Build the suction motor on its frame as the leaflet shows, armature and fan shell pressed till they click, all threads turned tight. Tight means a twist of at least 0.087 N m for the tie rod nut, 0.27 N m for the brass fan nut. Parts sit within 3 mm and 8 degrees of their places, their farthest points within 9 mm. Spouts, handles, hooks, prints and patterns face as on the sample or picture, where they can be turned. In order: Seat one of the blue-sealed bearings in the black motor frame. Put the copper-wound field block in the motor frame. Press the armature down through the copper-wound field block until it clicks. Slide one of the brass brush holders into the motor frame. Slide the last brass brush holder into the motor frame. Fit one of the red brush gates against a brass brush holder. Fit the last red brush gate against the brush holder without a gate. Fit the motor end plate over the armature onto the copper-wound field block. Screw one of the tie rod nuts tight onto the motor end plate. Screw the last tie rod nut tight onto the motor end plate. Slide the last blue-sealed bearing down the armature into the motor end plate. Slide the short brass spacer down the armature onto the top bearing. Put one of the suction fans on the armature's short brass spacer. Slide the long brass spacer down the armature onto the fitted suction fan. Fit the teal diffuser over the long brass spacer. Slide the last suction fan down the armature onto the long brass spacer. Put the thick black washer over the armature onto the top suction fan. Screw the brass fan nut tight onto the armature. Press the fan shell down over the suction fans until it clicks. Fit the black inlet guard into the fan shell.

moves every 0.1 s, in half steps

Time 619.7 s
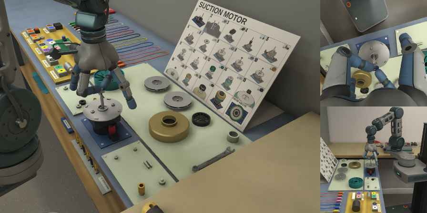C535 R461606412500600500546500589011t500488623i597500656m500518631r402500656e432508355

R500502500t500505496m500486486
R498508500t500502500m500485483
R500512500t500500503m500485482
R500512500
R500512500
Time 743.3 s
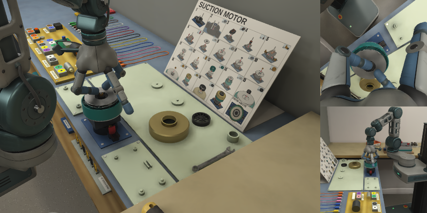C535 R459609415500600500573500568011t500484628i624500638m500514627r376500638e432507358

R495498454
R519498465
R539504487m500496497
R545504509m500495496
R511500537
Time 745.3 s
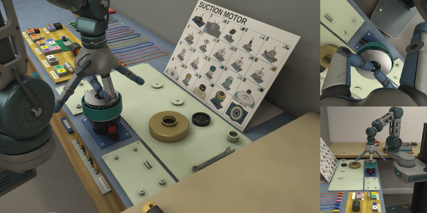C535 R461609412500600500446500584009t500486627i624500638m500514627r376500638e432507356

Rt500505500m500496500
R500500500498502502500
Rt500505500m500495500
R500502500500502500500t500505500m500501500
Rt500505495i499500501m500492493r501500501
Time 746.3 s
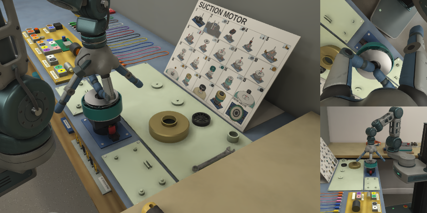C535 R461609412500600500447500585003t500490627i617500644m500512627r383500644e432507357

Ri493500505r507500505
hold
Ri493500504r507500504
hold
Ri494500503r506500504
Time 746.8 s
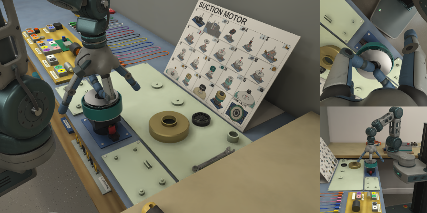C535 R461609412500600500447500585003t500490627i607500651m500512627r393500651e432507357

Ri494500503r506500504
R500504500i493500503r506500503
R500508500i493500503r501500500
R500510500
R500514500500502500500m500480478r502500501
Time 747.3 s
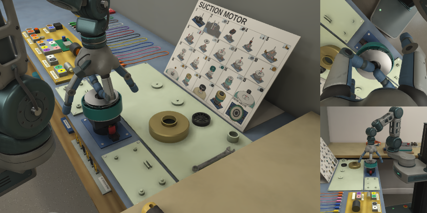C535 R461609412500600500447500585003t500490627i598500655m500512627r398500654e432507357

R500514500498520500500
R500512500498538500500
R500512500498530502500
R498512500500512502500
hold
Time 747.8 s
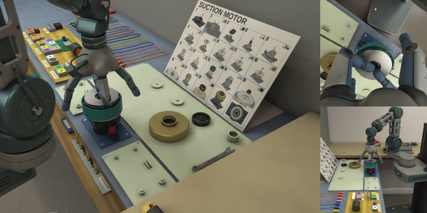C535 R461609412500600500463500593003t500490626i597500655m500512626r401500656e432507357

hold
R498512500498522500500
R498512500498540500500
R498512500498530500500
R500510500500512500500
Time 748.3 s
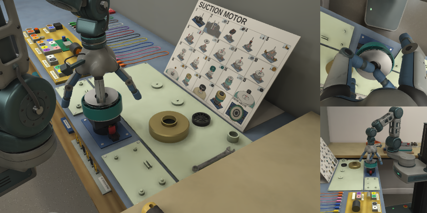C535 R461609412500600500481500598002t500490626i597500655m500511626r401500656e432507357

hold
hold
R500510500498522502500
R500510500498538502500
R500510500500530500500
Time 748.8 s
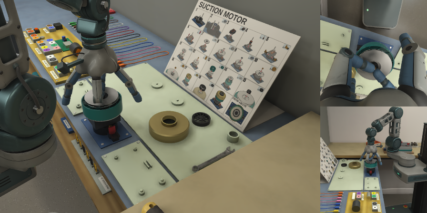C535 R461609412500600500496500600002t500490626i597500655m500511625r401500656e432507357

R500510500500514500500t500512488m500481481r501500500
hold
hold
R500510500498512500500
R500510500498522500500
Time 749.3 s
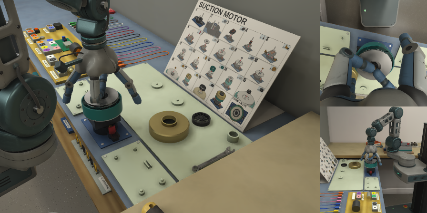C535 R461609412500600500503500600002t500490626i597500655m500511626r402500656e432507357

R498510500500520500500
hold
hold
R500504500498502502500t500510491m500485486
R500498500t500503497m500494496
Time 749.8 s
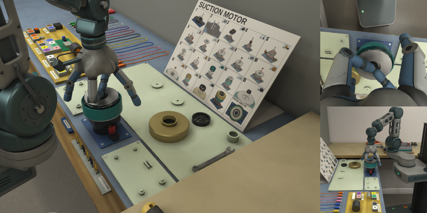C535 R461609412500600500511500599002t500490626i597500655m500511626r402500656e432508357

R500496500t500499500m500501500
R500496500t500497500m500504500
R500496500t500495499m500505499
R500496500t500495500i506500497m500504500r494500497
R500492500t500496501i513500493m500503501r485500492
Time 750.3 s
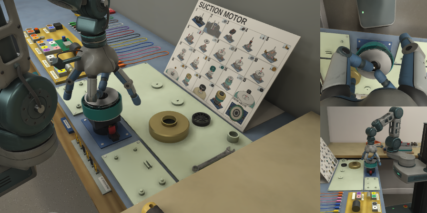C535 R461608412500600500512500599011t500485626i598500655m500515626r401500655e432508357

R500488500i520500488r485500491
Rt500498501r483500488
Rt500499501i511500492m500501501r487500489
R500500500i508500494r490500492
Ri506500495r494500495
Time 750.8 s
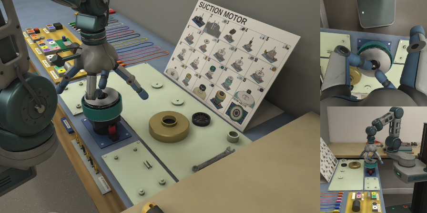C535 R460607412500600500512500599015t500483627i618500643m500517627r380500641e431508356

R500500500500498500500t500501500i506500495r496500497
R500504500500488500500t500503498i501500499m500496497r500500501
R500508500500478500500t500503500i502500498m500497500r499500499
R500510500500470500500t500503497i498500502m500494496r502500502
R500508500500468500500t500499501i502500499m500501501r499500499
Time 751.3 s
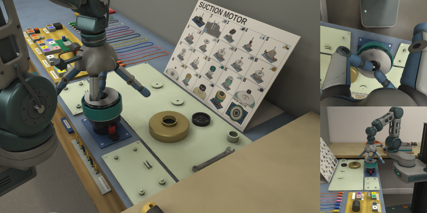C535 R461608412500600500498500600009t500486626i623500639m500514626r377500639e432508357

R500506500500472500500t500500501m500501502
R500504500500478500500
hold
hold
hold
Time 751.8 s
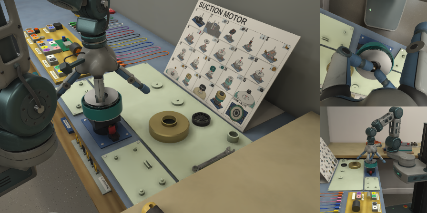C535 R461609412500600499482500598010t500486627i624500638m500515628r376500638e432507357

R500500500502500498500t500505500m500495500
hold
Rt500505500m500495500
Rt500505500m500500499
Rt500502498i499500501m500496497r501500501
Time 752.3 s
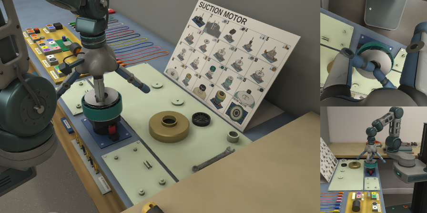C535 R461609412500600500482500598002t500491628i624500638m500512628r376500638e432507356

Ri498500502m500496496r502500502
Ri497500503
Rr502500502
hold
Rt500503497i498500502m500495496r502500502
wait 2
Rt500504496i498500501m500494495r502500501
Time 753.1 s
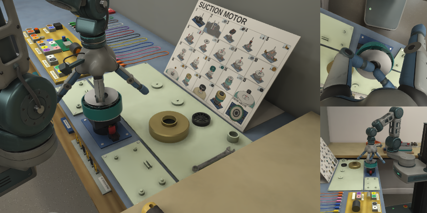C535 R461609412500600501482500598003t500490627i620500642m500511628r380500642e432508357

R500502500500498500500
Ri498500502m500493494r502500502
Rt500505496i495500504m500492494r506500504
hold
Rt500505495i497500502m500491493r504500503
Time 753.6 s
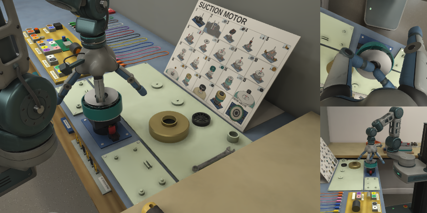C535 R461609412500600501481499598002t500490627i615500645m500511627r385500646e432507357

Rt500506494i498500502m500491492r503500502
Ri497500502m500490492
hold
Rt500507494i499500500m500490491r502500502
Rt500507493i499500501m500489490r502500502
Ri498500501r502500502
hold
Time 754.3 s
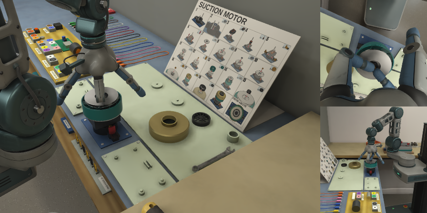C535 R461609412500600501481499598002t500490627i612500648m500511627r389500649e432508357

Rt500508492i499500500m500488489r499500499
Ri498500501r498500498
Ri498500502m500487488r498500499
Rt500509491i497500502r502500501
Rm500486487r504500502
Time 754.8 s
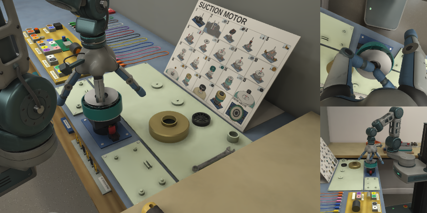C535 R461609412500600501481499598002t500490627i608500651m500511627r389500649e432508357

Rr501500501
Rt500510490i498500501m500485486r503500502
Ri498500501m500485485r504500502
Ri498500501r501500500
Rt500510489i498500501m500484484r501500500
Rt500511489i498500501r503500501
hold
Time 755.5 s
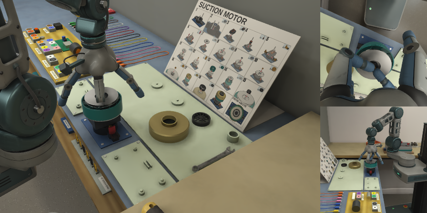C535 R461609412500600501481499598002t500490627i605500652m500511627r393500651e432508357

Rt500511488i498500501m500483483r504500502
hold
R500506500i498500501m500482482r502500502
R500512500t500512487i498500501m500482481r502500502
R500516500
R500520500498502502500i497500501r502500501
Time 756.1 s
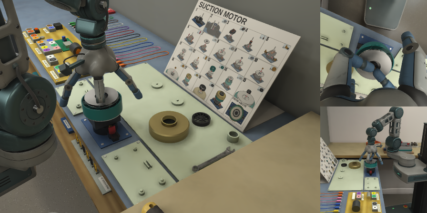C535 R461609412501600501482499598003t500490626i602500653m500511626r399500654e432507357

R500520498498510502500i497500502m500481480r501500500
R500518498498518502500
R500518498500516500500t500513489i498500501r502500501
hold
hold
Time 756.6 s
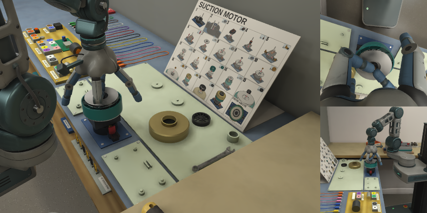C535 R461610412501600501492499600002t500490625i598500655m500511625r401500655e432507357

R500516500498512502500
R500516500498522502500
R500516498498516502500
hold
hold
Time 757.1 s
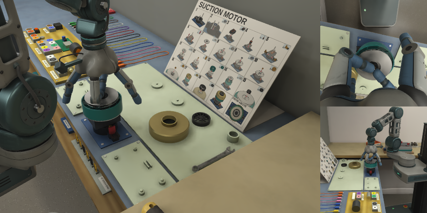C535 R461610412500600501501499600002t500490625i598500655m500511625r402500656e432507357

R500516500498510500500
R500516500498516500500
R500516500500514502500
hold
hold
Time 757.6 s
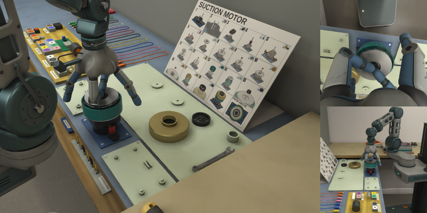C535 R461610412500600501508499600002t500490625i598500655m500511625r402500656e432507357

R500510498498502500500t500510492i499500500m500485486r501500500
R498504498t500503498i499500500m500494496
R498500500t500499500i501500500m500501500r499500500
R500496500t500496500i501500500m500503500r499500500
R500494500t500495500m500505500
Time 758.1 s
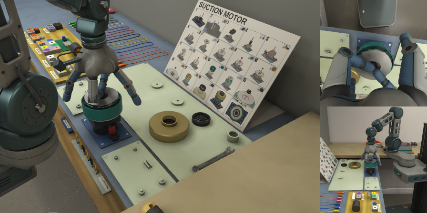C535 R460609412500600500509500600006t500488625i598500655m500512626r401500656e432508357

Ri504500498m500504500r496500498
Rt500497501i514500492m500503501r487500492
R500498500i518500489m500502501r482500488
R500494500t500498501i517500489r482500488
R500490500t500499501i514500490m500501501r487500490
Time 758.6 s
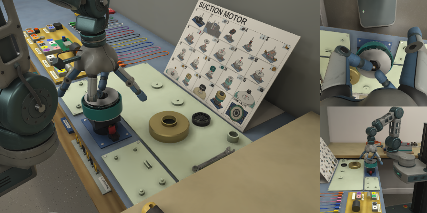C535 R461608412500600500509500600014t500483626i616500645m500516626r383500644e431508356

R500492500t500499501i509500493m500501501r491500493
R500496500i506500495
Rr497500497
hold
R500498500i501500499
R500488500
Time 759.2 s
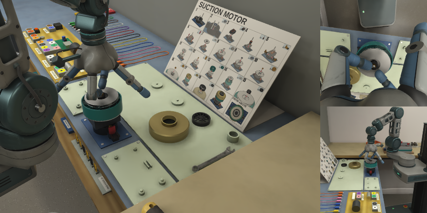C535 R461607412500600500509500600015t500483627i623500639m500517627r376500639e431508356

R500476500
R500472500
R500474500
R500484500
hold
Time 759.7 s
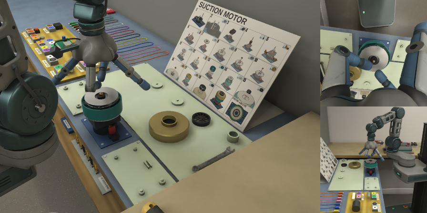C535 R461601412500600500509500600015t500483627i624500638m500517627r376500638e429508353

R500500500
hold
Rt500500501m500501501
Rt500493511i496500503m500508511r504500503
Rt500472527i487500510m500530528r513500510
Rt500446531i477500516m500558531r523500516
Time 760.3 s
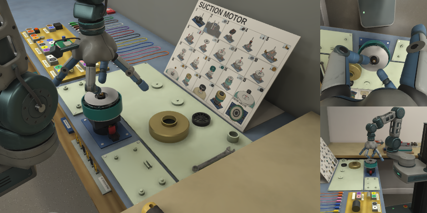C535 R460601412500600500509500600032t500474640i620500642m500525638r380500642e429508353

Rt500437519i474500516m500563521r526500516
Rt500450504m500552505
hold
hold
hold
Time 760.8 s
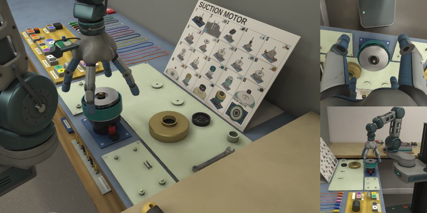C535 R460601412500600500509500600160t500406658i594500657m500593658r406500657e429508353

R508486500t500506499i493500500m500495499r507500500
R521472498500502500500t500512500i487500500m500489500r513500500
R552470496500504500500m500488500
R580480495500506500500t500511500i489500500m500489500r510500500
R601492493500508500500t500511500i489500500m500489500r511500500
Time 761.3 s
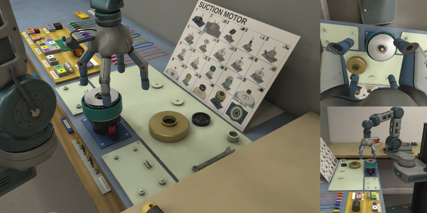C535 R473595411500600500512500599139t500421658i580500658m500579658r420500658e431508356

R605500492500508500500t500511500i489500500m500489500r511500500
R591508493500508498500t500511500i489500500m500489500r510500500
R570512495500506498500t500511500i489500500m500489500r510500500
R545510497t500511500i489500500m500489500r511500500
R531510498498502498500t500511500i489500500m500489500r511500500
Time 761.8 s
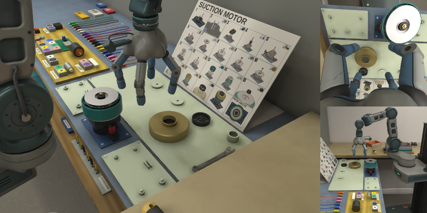C535 R492597410499600500517500599106t500439658i564500658m500563658r435500658e441508365

R535516499498504498500t500511500i489500500m500489500r511500500
R547528499500504498500t500511500i489500500m500489500r511500500
R556548497500504500500t500512500i489500500m500488500r511500500
R554562494500504500500t500512500i488500500m500488500r512500500e555522523
R543556498500504498500t500512499i488500499m500488499r513500499
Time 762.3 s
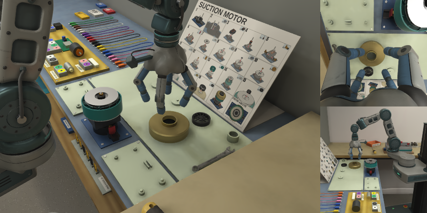C535 R505608409499600500520501598072t500456658i548500658m500547658r451500658e451512370

R529538497t500506499i488500499m500489499r513500499
R512518500t500504500i494500500m500494500r506500500
R504506501t500502500i495500500m500496500r505500500
Rt500504499i495500499m500495499r505500499
Rt500501500i499500500m500499500r501500500
R498502500i499500500m500499500r501500500
